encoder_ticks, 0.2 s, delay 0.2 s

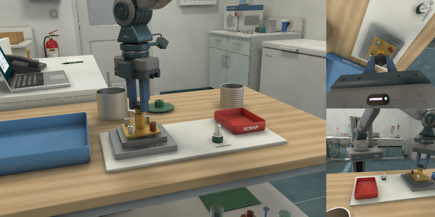R joints -11 48 11 74 -10 60 96, 656 183 113, 0 0 -100, -96 -29 0, 30. Torso joints 552. Base. Camera 24 495 333, 81 -49 -31, -53 -85 -3
1928,2589,2177,2886,1936,2730,3143,30,552,0,0,2048

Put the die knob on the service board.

1998,2607,2304,2881,1829,2751,2625,0,552,0,0,2048
